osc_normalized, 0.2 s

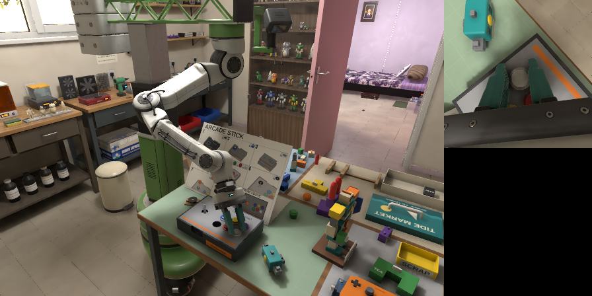R 599 -411 74, 51 -37 -78, -60 -80 -1, 30. Base. Camera 903 -1016 686, -46 78 -43, 86 50 -1

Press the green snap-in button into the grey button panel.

[0.000, -0.001, 0.042, 0.000, 0.000, 0.000, 0.19, 0.000, 0.000, 0.000]
